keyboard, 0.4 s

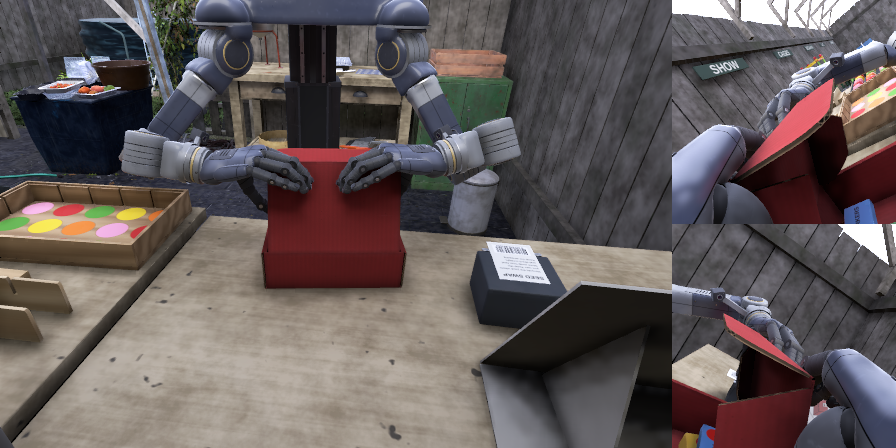R -79 282 595, 70 71 -1, 70 -69 -16, 78, tips 16 0 124, 21 94 125, 4 94 126, -13 93 122, -28 95 107. L 55 283 599, -61 78 -12, 76 63 16, 79, tips 15 -1 124, 20 -96 125, 4 -94 125, -12 -94 121, -28 -93 108. Base. Camera 445, 1 49 87, 100 -2 0

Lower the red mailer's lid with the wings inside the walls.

R> d5 w3 k1 q1 x4 thumb -1 0 -1 index 0 -1 0 L> f1 w2 k1 x15 thumb 0 1 0 index 1 2 0
